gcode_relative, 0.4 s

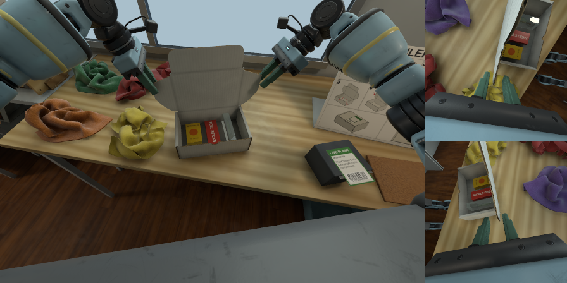R 642 -238 959, 0 63 -78, 100 1 0, 28. L 643 105 970, 0 -32 -95, -100 0 0, 28. Base. Camera 192 -10 1283, 58 -8 -81, -14 -99 0

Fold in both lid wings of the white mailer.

T1 G91 G1 X0.1 Y10.3 Z-12.2 A0.0 B0.0 C-0.4 S0.0
T2 G91 G1 X-0.7 Y-4.9 Z-15.9 A0.3 B0.1 C-0.1 S0.0
